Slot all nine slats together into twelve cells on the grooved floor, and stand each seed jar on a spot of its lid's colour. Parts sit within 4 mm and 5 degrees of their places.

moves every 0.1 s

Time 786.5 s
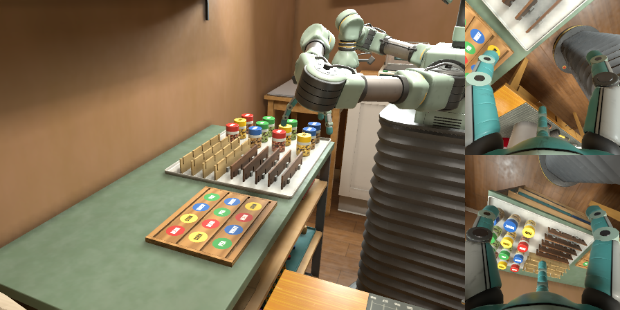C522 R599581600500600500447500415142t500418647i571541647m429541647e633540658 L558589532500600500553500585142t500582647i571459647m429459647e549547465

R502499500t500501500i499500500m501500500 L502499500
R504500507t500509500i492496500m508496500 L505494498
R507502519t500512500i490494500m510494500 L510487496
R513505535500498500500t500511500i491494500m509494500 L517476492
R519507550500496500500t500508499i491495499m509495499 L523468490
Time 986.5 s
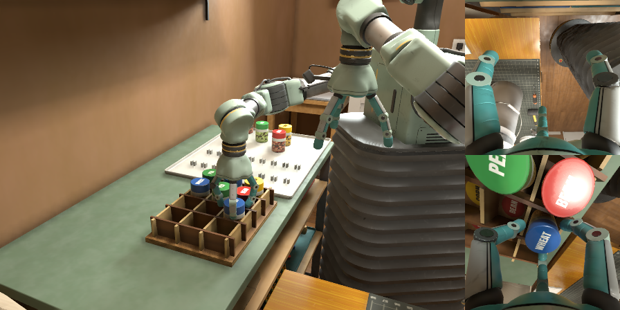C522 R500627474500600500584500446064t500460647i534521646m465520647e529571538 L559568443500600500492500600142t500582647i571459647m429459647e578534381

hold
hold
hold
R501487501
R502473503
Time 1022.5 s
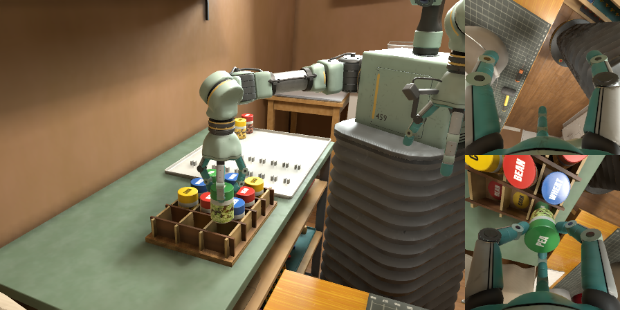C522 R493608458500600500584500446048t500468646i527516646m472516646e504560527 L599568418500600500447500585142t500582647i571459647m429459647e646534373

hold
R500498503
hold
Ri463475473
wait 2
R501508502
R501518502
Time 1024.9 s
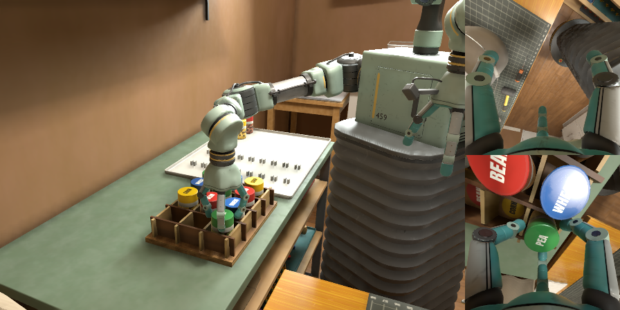C522 R493626459500600500584500446063t500460646i535520646m466520646e505571528 L599568418500600500447500585142t500582647i571459647m429459647e646534373

R501461514
R502455528
R504464550
R505479566
R505493577
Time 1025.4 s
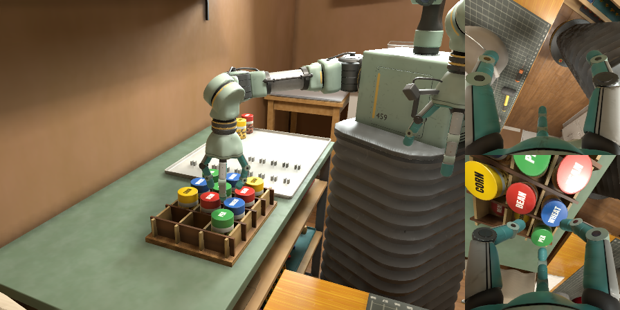C522 R494611473499600500584501446063t500460646i535520646m466520646e501562543 L599568418500600501447500585142t500582647i571459647m429459647e646534372

R505498580
R505500580
R506500579
R507499579
R506499579
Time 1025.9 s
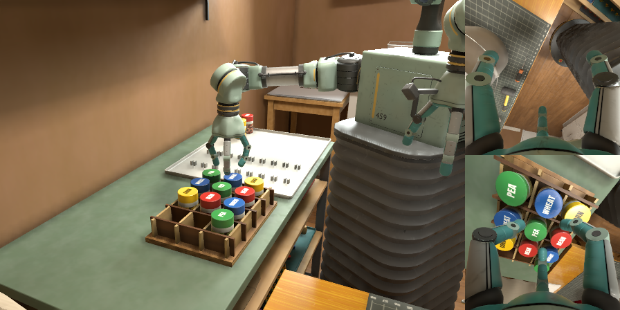C522 R496611508499600500584500446063t500460646i535520646m466520646e504562577 L599568418500600500447500585142t500582647i571459647m429459647e646534373

R506499579
R506499578
R506499578
R506499578
R506499578
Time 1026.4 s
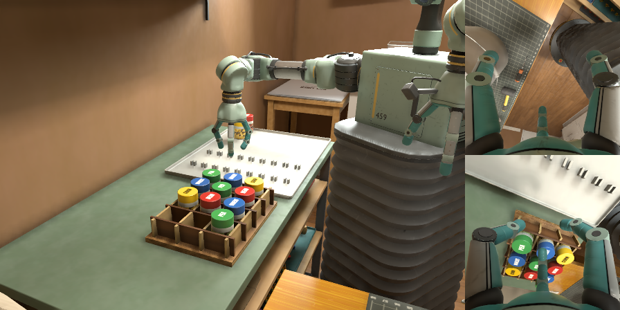C522 R499611543500600500584500446063t500460646i535520646m466520646e520559610 L599568418500600500447500585142t500582647i571459647m429459647e646534373

R507499578
R507499578
R507499578
R506499578
R506499578
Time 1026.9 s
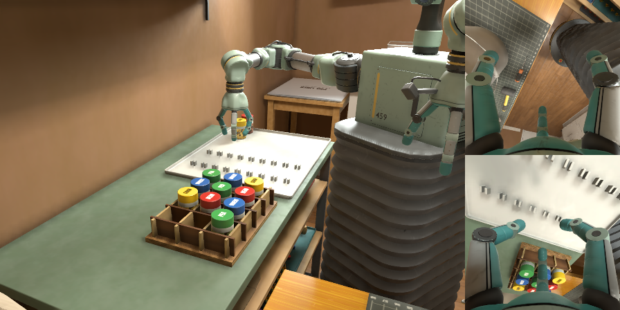C522 R501611578500600500584500446063t500460646i535520646m466520646e546552632 L599568419500600500447500585142t500582647i571459647m429459647e645534372

R506498578
R506498578
R507499578
R507499578e536488510
R507499578e532493508
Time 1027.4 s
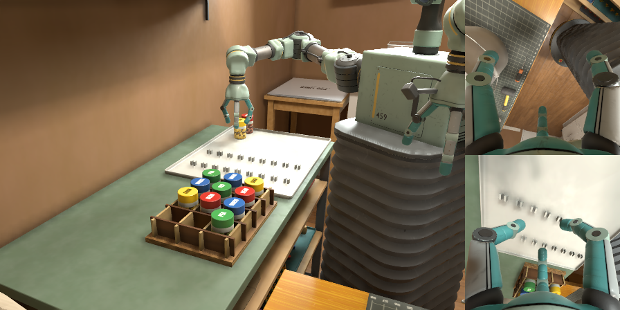C522 R503611609500600499584500446063t500460646i535520646m466520646e567544641 L599568419500600500447500585142t500582647i571459647m429459647e645534372

R506498577e523494505
R506498578e517495503
R506499577e510495501
R507500578e503500501
R507504575
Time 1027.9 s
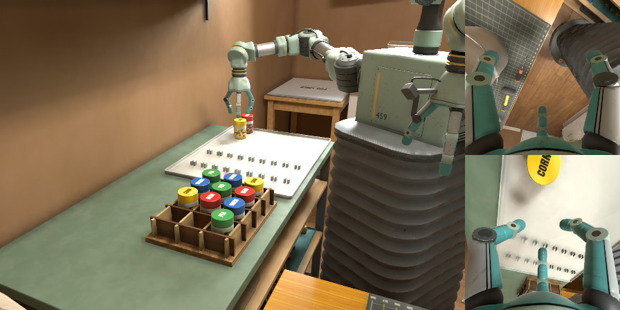C522 R506612647500600499584499446063t500460646i535520646m466520646e575542642 L599568419500600500447500585142t500582647i571459647m429459647e645534372

R506512566
R505522552
R503523532
R502519516
R501510504
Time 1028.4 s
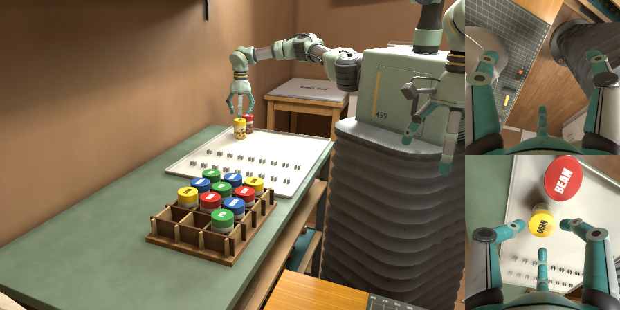C522 R507620669500600499584500446063t500460646i535520646m466520646e571546642 L599568419500600500447500585142t500582647i571459647m429459647e645534372

hold
hold
hold
hold
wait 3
R502498498
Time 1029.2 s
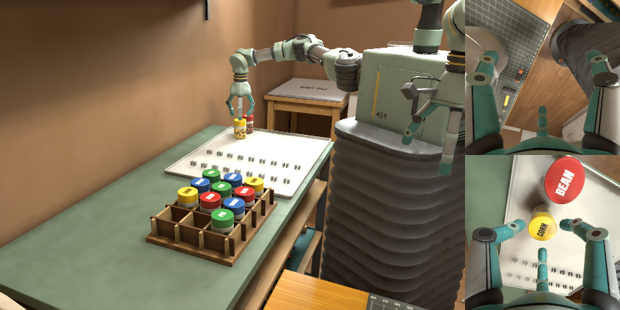C522 R507621669500600500584500446063t500460646i535520646m466520646e571547642 L599568419500600500447500585142t500582647i571459647m429459647e645534372

hold
hold
hold
R501507500
R501516499t500503500i497498500m503498500
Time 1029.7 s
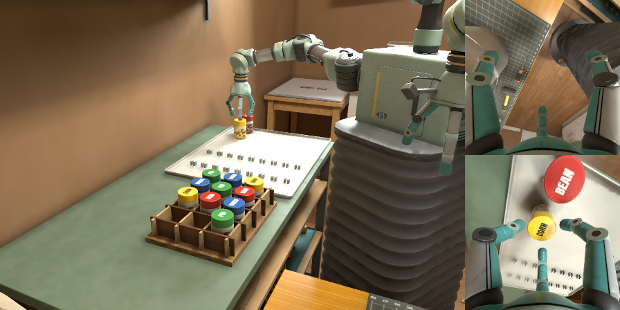C522 R507622669500600500584500446063t500460646i535520646m466520646e571547642 L599568419500600500447500585142t500582647i571459647m429459647e645534372

R501522499t500504500i496498500m504498500
R501520499i496498500m504498500
R501513500t500504500i496498500m504498500
Rt500504500i496498500m504498500
Rt500499500i496498500m504498500
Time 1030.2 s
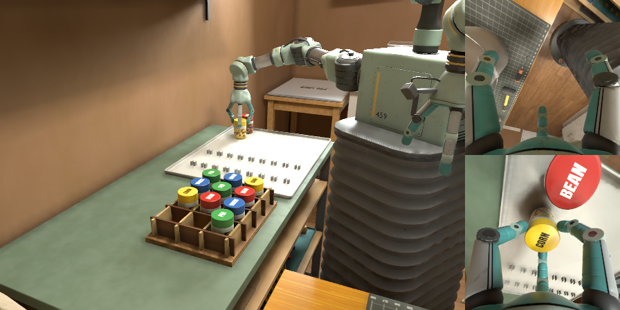C522 R507629668500600500584500446053t500465646i530517647m471517647e569550642 L599568419500600500447500585142t500582647i571459647m429459647e645534372

Rt500505499i493496498m507496498
Rt500518494i477487490m523486490
Rt500531487i464479478m536479478
Rt500533484i461477474m539477474
hold
Ri462478475
hold
Ri462477475
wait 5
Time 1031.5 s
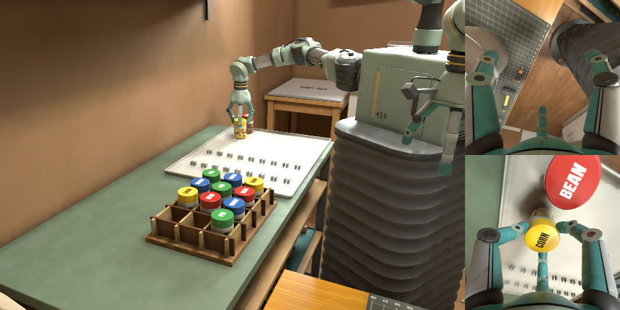C522 R507630668500600500584500446048t500467645i528517646m473516646e569550642 L599568419500600500447500585142t500582647i571459647m429459647e646534372

R502485499e502498501
R502471499e505492501
R501450497e508481500
R500437492e506474499
R498435476
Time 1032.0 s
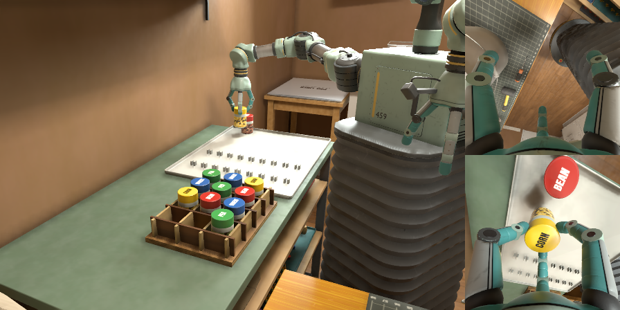C522 R507613667500600500584500446048t500467645i528517646m473516646e572544642 L599568419500600500447500585142t500582647i571459647m429459647e646534372

R495444457
R492463438
R490481428
R490493423e492503499
R490497421e484508498
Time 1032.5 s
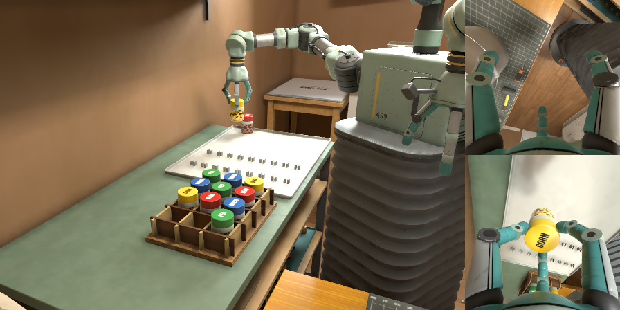C522 R503601642500600501584500446048t500467645i528517646m473516646e574537641 L599568418500600500447500585142t500582647i571459647m429459647e645534372

R490498421e478512497
R490498421
R490498421
R490498421
R490498421
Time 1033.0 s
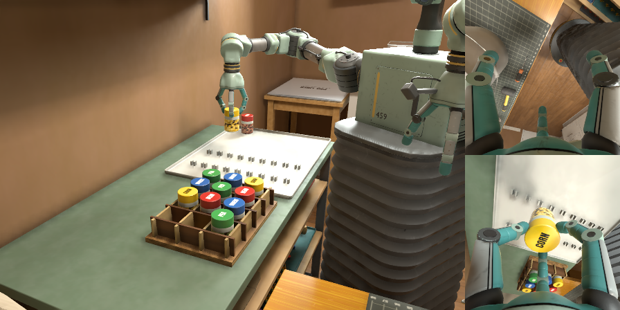C522 R498601603500600501584500446048t500467645i528517646m473516646e561542639 L599568419500600500447500585142t500582647i571459647m429459647e645534372

R490498421
R490498421
R490498421
R490498421
R490498421t500531485i463476475m537476474e439532451
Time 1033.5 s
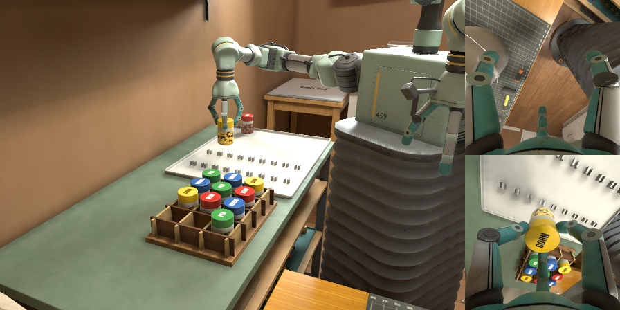C522 R493601572500600500584500446048t500467645i528517646m473516646e536554626 L599568419500600500447500585142t500582647i571459647m429459647e645534372

R490498421
R490497422
R490497422e451512434
R491497421e457502433
R491498421e463495433
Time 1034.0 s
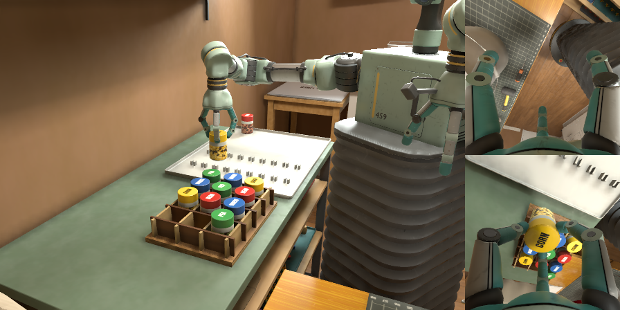C522 R487601533500600500584500446048t500467645i528516646m473516646e513562599 L599568418500600500447500585142t500582647i571459647m429459647e645534372

R490498421e468491430
R490498422e474493429
R490497422e479495425
R490497422e485496424
R490498422
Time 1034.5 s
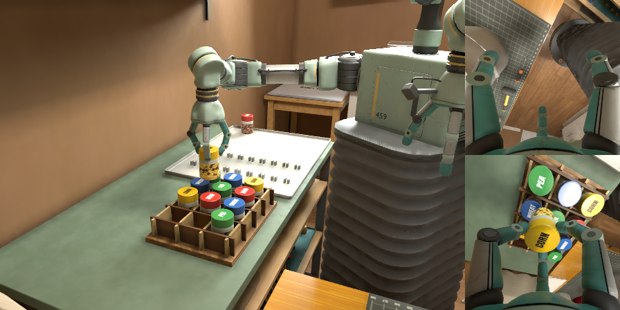C522 R482600498500600501584500446048t500467645i528516646m473516646e501558567 L599568418500600500447500585142t500582647i571459647m429459647e645534372

R490498423e496490421
R490500424e502488421
R491507433
R493514444
R496519466
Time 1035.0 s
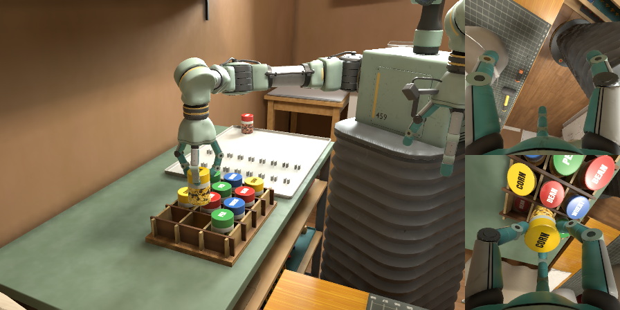C522 R478604467500600501584500446048t500467645i528516646m473516646e502555535 L599568418500600500447500585142t500582647i571459647m429459647e646534372

R498518484
R499511498
R500504502
hold
hold
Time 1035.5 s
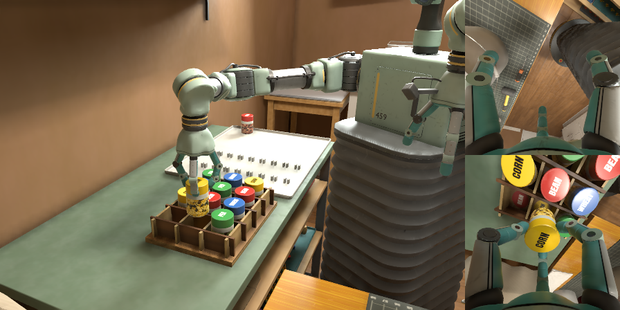C522 R477608465500600500584500446048t500467645i528516646m473516646e503558530 L599568418500600500447500585142t500582647i571459647m429459647e646534372

hold
Rm536475474
hold
R500499502
R500499503
hold
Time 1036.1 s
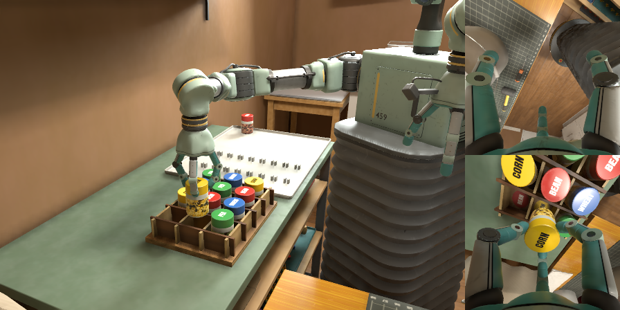C522 R477608465500600500584500446048t500467645i528516646m473516646e503559530 L599568418500600500447500585142t500582647i571459647m429459647e646534372

hold
hold
R501507503
R501517504
R501527504
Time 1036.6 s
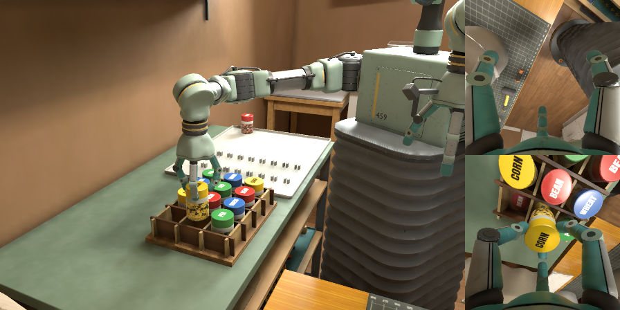C522 R477612466500600500584500446048t500467645i528516646m473516646e503560531 L599568418500600500447500585142t500582647i571459647m429459647e646534372

R501530502
R501531501
R501530501
R501523501
R501516501t500525490i471481484m529480483
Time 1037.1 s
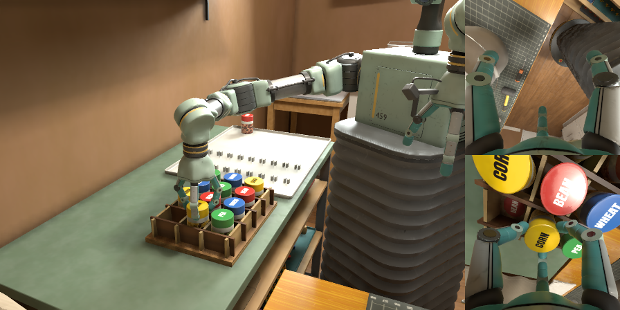C522 R477626466500600500584500446048t500467645i528516646m473516646e504569531 L599568418500600500447500585142t500582647i571459647m429459647e646534372

Rt500509497i489493496m511493496
Rt500499500i501500500m499500500
Rt500498500i502501500m498501500
Rt500497500i502502500m498501500
Rt500497500i502502500m498501500
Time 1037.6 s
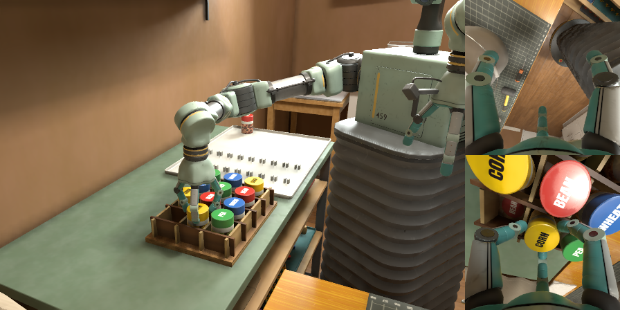C522 R477627466500600500584500446056t500463646i531518646m470517646e504570531 L599568418500600500447500585142t500582647i571459647m429459647e646534372

Ri502501500m498501500
Rt500499500i503501500m497502500
R500496502m497502500
R501487502t500499500i502501500m497502500
R501475504t500499501
R503462514
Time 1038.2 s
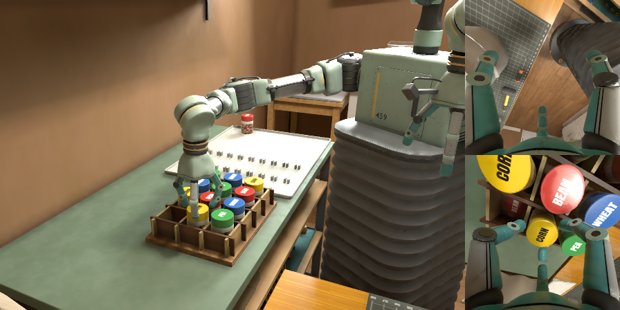C522 R477622466500600500584500446062t500461646i534519646m466520646e504568532 L599568418500600500447500585142t500582647i571459647m429459647e646534372

R505456528t500499501
R509465549
R512480566i501501501
R513493577e498507575
R513498579e503507574
